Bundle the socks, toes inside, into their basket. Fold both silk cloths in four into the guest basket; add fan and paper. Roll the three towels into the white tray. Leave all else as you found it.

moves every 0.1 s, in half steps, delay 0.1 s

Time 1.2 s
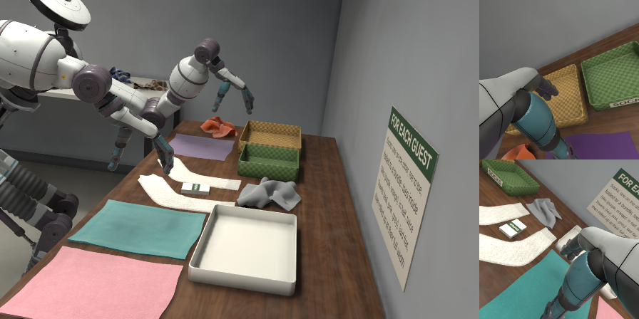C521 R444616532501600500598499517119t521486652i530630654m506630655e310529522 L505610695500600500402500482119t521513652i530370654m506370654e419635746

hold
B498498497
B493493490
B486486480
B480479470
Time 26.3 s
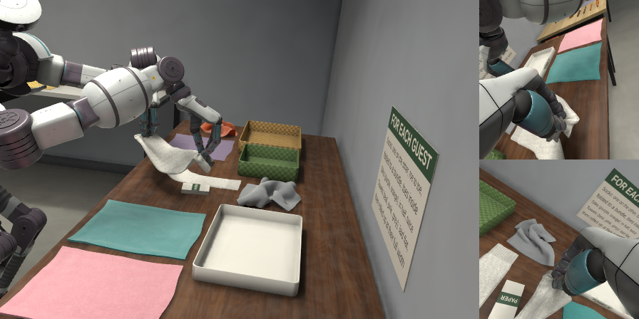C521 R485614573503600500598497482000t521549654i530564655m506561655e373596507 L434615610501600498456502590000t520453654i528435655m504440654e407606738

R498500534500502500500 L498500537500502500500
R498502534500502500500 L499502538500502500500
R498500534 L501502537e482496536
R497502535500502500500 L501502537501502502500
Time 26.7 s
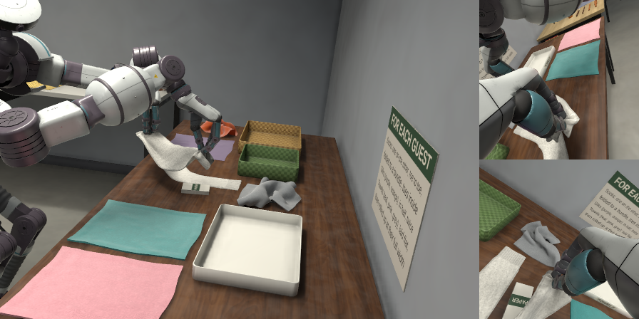C521 R485614579503600500598497480000t521549654i530564655m506561655e376596510 L434615616501600498457503590000t520453654i528435655m504440654e404607743

R496502534 L498500537
R496502534500502500500 L499502538500502500500
R497502532 L500504536500502500500
R500512523 L501512524
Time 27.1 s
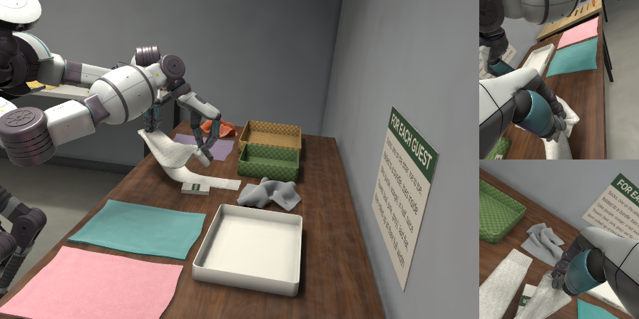C521 R484614586503600500598497479000t521549654i530564655m506561655e378596513 L433615624501600498458502591000t520453654i528435655m504440654e401606750

R501522512 L503522510
R502530503e500506500 L502530503
R503530500 L504530502
R502528503 L502528503
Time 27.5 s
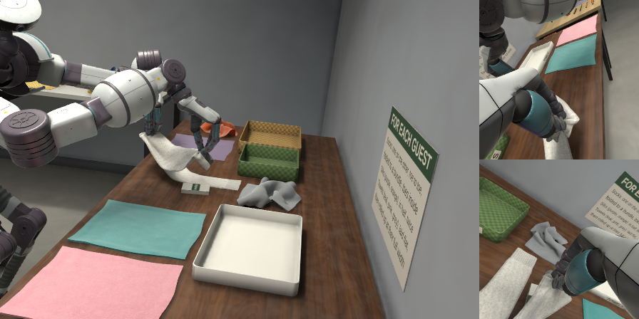C521 R484619588503600499598497479000t521549654i530564655m506561655e379598514 L434620627501600498459502591000t520453654i528435655m504440654e398609754

R502526506 L504526505
R510520513 L509522511
R516514518 L515514519
R519512525 L519510525
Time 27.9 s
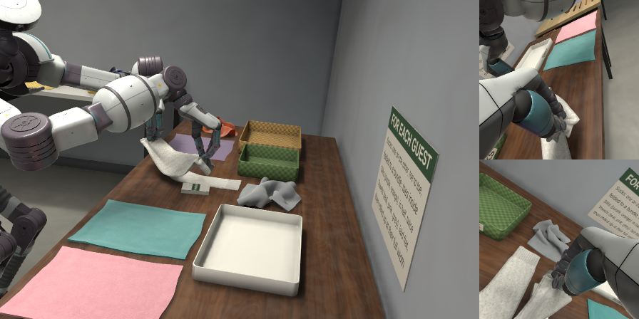C521 R486624590503600500598497479000t521549654i530564655m506561655e380600517 L436625629501600498459502591000t520453654i528435655m504440654e396612756

R519512525 L519510528e486496521
R518510527 L519512525
R518510524 L518512524
R517512522 L517512522
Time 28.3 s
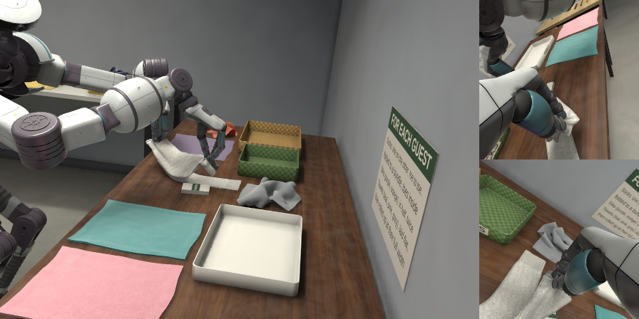C521 R490625595502600500598498479000t521549654i530564655m506561655e383601520 L439627633501600498459502591000t520453654i528435655m504440654e394611759

R517512522 L517512522
R511508514 L511508514
hold
hold
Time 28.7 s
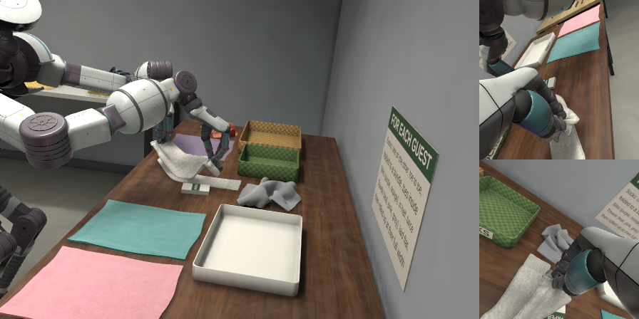C521 R492628599502600500598497479000t521549654i530564655m506561655e385602525 L442629637501600498459502591000t520453654i528435655m504440654e392612761

hold
hold
R500500500
hold
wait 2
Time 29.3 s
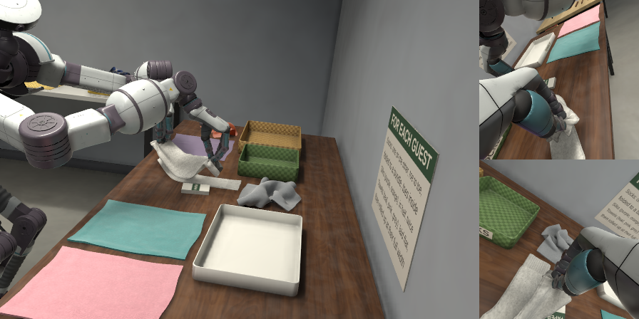C521 R492628598503600500598497479000t521549654i530564655m506561655e385602525 L442629637501600498459502591000t520453654i528435655m504440654e392612761

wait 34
R504506505 L505504506
R509510511 L509510511
R511514514 L511514514
R511514514 L511514514
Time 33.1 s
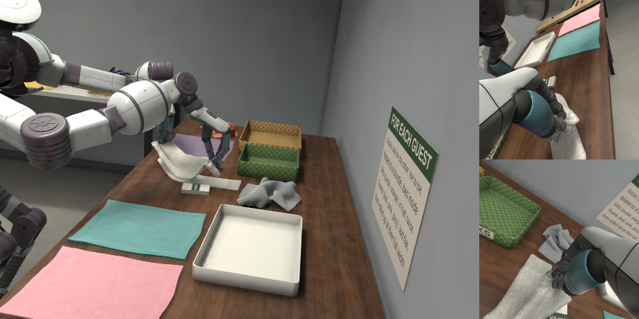C521 R493629600503600500598497479000t521549654i530564655m506561655e386602526 L443630638501600498459502591000t520453654i528435655m504441654e391612762

R510514513 L511514514
R510514513e507500512 L510516513
R510514513e507498512 L508516514
R510516513 L507516512
